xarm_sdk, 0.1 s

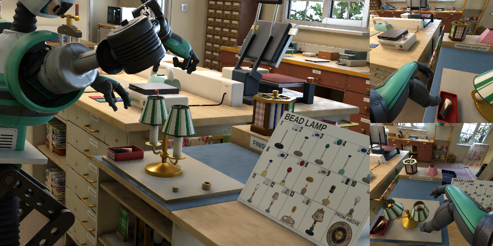R 440 -125 373, 16 50 -85, 96 -27 2, 84, tips 15 -3 124, 24 96 126, 6 96 125, -10 40 66, -21 39 59. L 467 263 183, 29 -49 -82, -86 -52 1, 62, tips 15 -8 124, 24 -85 125, 6 -85 125, -10 -40 66, -21 -39 59. Base. Camera -374 -1483 572, 52 82 -22, 85 -53 6
right.set_servo_cartesian([439.5, -124.9, 373.2, 178.6, -31.6, 75.4])
right.set_gripper_position(742)
right.move_thumb(14.8, -2.7, 124.2)
right.move_index(23.9, 96.0, 125.8)
right.move_middle(6.4, 96.1, 125.2)
right.move_ring(-10.3, 40.2, 65.7)
right.move_little(-21.1, 39.5, 59.4)
left.set_servo_cartesian([466.9, 262.7, 183.1, 179.6, -35.0, -58.7])
left.set_gripper_position(547)
left.move_thumb(15.0, -8.3, 124.5)
left.move_index(24.0, -84.9, 125.2)
left.move_middle(6.3, -85.3, 125.2)
left.move_ring(-9.7, -40.0, 65.8)
left.move_little(-21.2, -39.1, 59.3)
base.move(0.0, 0.0, 0.0)

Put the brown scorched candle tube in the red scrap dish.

finish()
